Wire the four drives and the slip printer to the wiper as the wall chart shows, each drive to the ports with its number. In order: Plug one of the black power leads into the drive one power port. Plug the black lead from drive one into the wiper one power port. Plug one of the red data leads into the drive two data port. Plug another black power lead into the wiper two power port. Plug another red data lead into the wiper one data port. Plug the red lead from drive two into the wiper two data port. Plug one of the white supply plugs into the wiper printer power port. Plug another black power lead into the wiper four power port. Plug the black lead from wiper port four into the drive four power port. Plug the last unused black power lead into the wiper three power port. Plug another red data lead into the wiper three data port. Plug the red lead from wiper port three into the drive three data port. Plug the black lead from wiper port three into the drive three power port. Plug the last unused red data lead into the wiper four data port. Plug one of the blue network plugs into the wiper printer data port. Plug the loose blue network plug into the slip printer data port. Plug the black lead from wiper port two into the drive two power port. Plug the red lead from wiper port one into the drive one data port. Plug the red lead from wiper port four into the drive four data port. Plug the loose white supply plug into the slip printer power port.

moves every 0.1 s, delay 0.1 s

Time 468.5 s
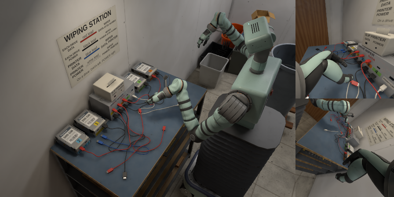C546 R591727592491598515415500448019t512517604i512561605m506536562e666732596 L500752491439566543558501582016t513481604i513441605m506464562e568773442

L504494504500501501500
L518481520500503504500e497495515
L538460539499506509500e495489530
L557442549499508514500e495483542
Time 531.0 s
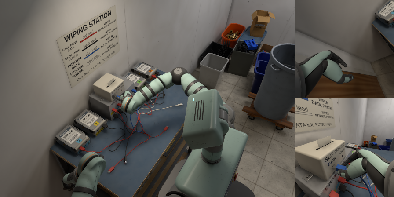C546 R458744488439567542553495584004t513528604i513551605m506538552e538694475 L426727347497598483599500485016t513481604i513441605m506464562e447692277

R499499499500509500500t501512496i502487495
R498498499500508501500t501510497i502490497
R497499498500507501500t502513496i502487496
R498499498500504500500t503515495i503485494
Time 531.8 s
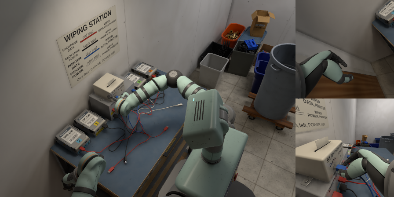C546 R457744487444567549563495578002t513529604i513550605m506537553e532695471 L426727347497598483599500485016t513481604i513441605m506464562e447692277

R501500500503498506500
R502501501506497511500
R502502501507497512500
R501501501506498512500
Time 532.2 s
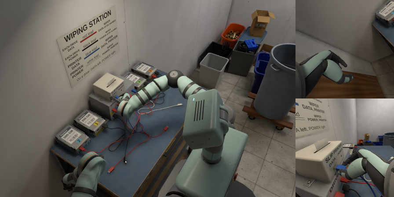C546 R457744487435555552561497579002t513529604i513550605m506537553e534697472 L426727347497598483599500485016t513481604i513441605m506464562e447692277

R499500501501502510500
R498499502496504506500
R497498502498501501500
R497498502503498498500
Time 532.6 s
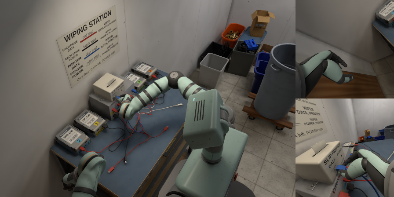C546 R457745488432550553563503578002t512529604i513550605m506537553e534698472 L426727347497598483599500485016t513481604i513441605m506464562e447693277

R497498502500500500500
R497499502496503503500
R498499501496503503500
R498499501
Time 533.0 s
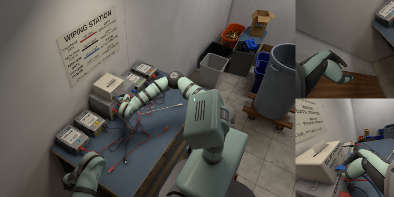C546 R456744488432550553564506576002t511529604i513550605m506537553e534698472 L427727347497598483599500485016t513481604i513441605m506464562e447693277

R498499501500500501500
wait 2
R499499501t504518493i503482492
R500499501t502506498i501494498
Rt500499500i500501500
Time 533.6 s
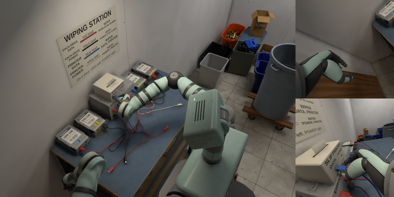C546 R456744488432550553564507576003t511529603i513552605m506537553e534698472 L426727347497598483599500485016t513481604i513441605m506464562e447693277

Ri500501500
R500499501501498499500t500498500i500501500
R501499500502496499500t500498500i500501500
R505498498502496499500t500493500i500505500m500500501
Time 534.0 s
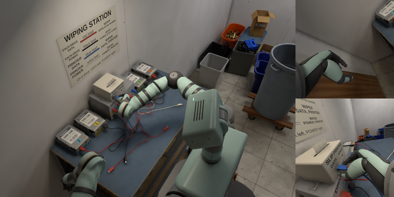C546 R456745488431550552562505578006t511527604i513554605m506537553e534698472 L426727347498598483599500485016t513481604i513441605m506464562e447692277

R509498496501497499500t501493501i500506500m500498503
R509498495501497499500i500505500m500498506
R509498495502497499500i500502500m500499506
R509498495502497499500t501499500m499500505
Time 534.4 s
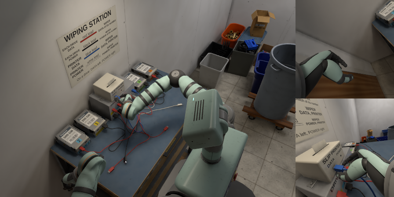C546 R459744486429550550558502581014t512521604i513559605m506535558e537697474 L426727347497598483599500485016t513481604i513441605m506464562e447692277

R508499496501497499500m499501504
R505499498
hold
hold
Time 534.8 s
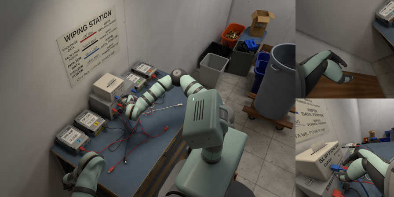C546 R461745485428550548556501583014t512521604i513559605m505536562e538697475 L426727347497598483599500485016t513481604i513441605m506464562e447692277

Rt500502500i500498500
Rt500504500i500496500
hold
Rt500504500i500495500
Rt500503500i500495500
Rt500503500i500495500
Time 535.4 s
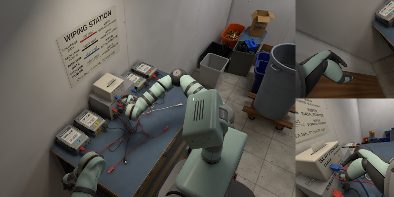C546 R461744485428550548556501583007t513525604i513554605m505536562e538697475 L426727347497598483599500485016t513481604i513441605m506464562e447692277

Rt500503500i500495500
Rt500504500i500495500
hold
Rt500504500
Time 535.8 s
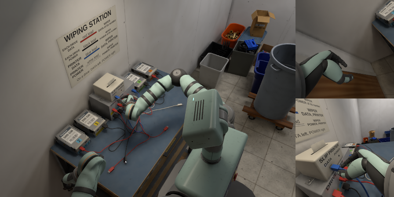C546 R461744485428550548556501583001t513529604i513549606m505536562e538697475 L426727347497598483599500485016t513481604i513441605m506464562e447692277

Rt500503499i501496499
Rt501508497i502490496m500500498
Rt502513495i503484494m500500497
Rt502514495i503484494
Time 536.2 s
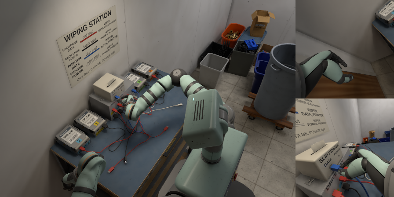C546 R461745485428550548556501583000t513532603i514546605m505537560e538697475 L426727347497598483599500485016t513481604i513441605m506464562e447692277

R502499501i502485494m500500497
R501499501
Rm500500497
Rt500512496i499487494
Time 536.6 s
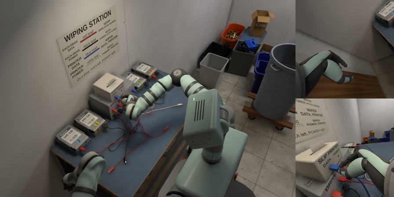C546 R461745485428550549557501583000t514532604i517545605m505537557e538697475 L426727347497598483599500485016t513481604i513441605m506464562e447692277

R499500501t500511496i499488495m500500497
R498499502500501500500t500509497i500489496
R496499503500502500500t501508497i501490496m500500498
R494499503500503500500t501507498i501491497m500501498
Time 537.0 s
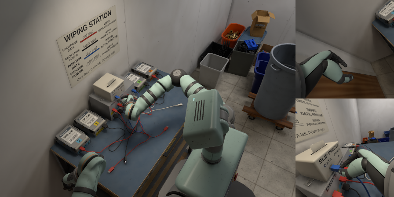C546 R461745486430550550558501581000t512532604i514545605m505537554e538697475 L427727347497598483599500485016t513481604i513441605m506464562e447693277

R493499505500504500500t501506498i500493497
R492499505500503500500t502505499i501494498
R491499506500503500500
R491500506t503506499i502492498m500500501
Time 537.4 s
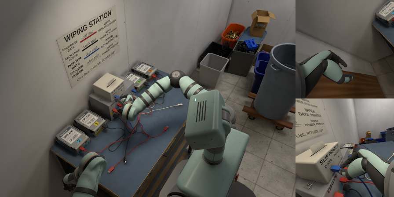C546 R459744486433551554562500578000t511532604i514546605m505538553e535698473 L427727347497598483599500485016t513481604i513441605m506464562e447693277

R493500504500501500500t503507498i502491497
Rt503506498i501492497m501500500
Rt502504499i500493498
Rt502503499i500495498m500500501
